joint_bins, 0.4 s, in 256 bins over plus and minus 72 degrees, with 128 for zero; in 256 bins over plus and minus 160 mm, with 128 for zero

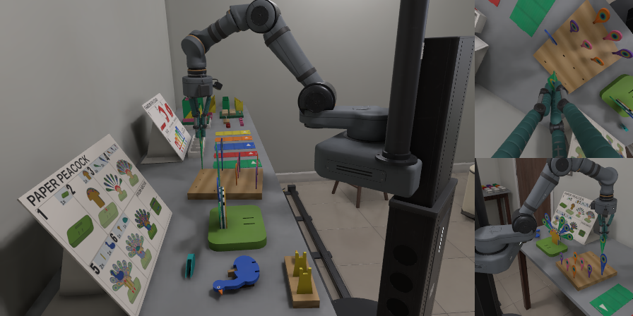R joints -20 -3 27 88 -22 72 -123, 581 204 196, 6 -1 -100, -80 -60 -4, 8. Torso joints 723. Base. Camera -267 940 476, 64 -70 -32, -75 -66 -4

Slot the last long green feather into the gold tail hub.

105 128 111 142 116 132 151 10 128 128 128 128
